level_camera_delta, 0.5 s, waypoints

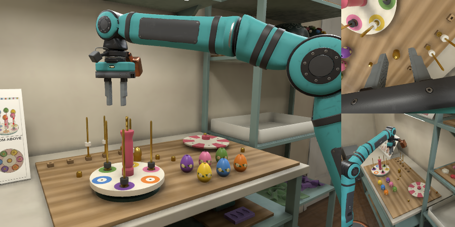R -168 86 777, 0 100 0, -97 0 24, 36. Base. Camera 318, 0 16 99, 100 -1 0

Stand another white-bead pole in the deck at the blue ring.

R373543564500498500500 B500500500
